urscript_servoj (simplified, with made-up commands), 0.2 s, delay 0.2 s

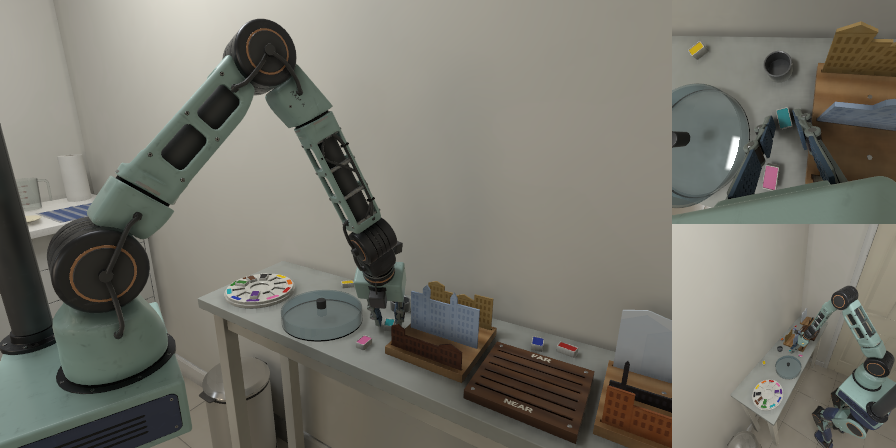R joints -7 40 -11 117 94 28 48, 562 82 31, 39 36 -85, 69 -73 1, 34. Torso joints 366. Base. Camera 59 -591 504, 47 84 -28, 87 -50 -4
servoj([-0.1268, 0.6975, -0.1999, 2.0496, 1.6403, 0.4940, 0.8438])
rq_move(191)
set_torso([0.366])
set_base([0.000, 0.000, 0.0000])

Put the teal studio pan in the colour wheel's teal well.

servoj([-0.1265, 0.6970, -0.1998, 2.0516, 1.6428, 0.4943, 0.8405])
rq_move(225)
